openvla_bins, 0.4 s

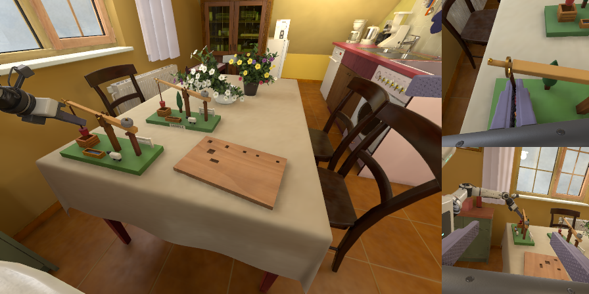R 225 -38 156, -92 -17 35, 38 -55 74, 128. L -524 -94 624, 7 14 99, 99 7 -8, 4. Base. Camera 419, 0 -80 -60

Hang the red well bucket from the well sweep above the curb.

128 128 128 128 128 128 255 124 127 129 128 128 128 0 128 128 128
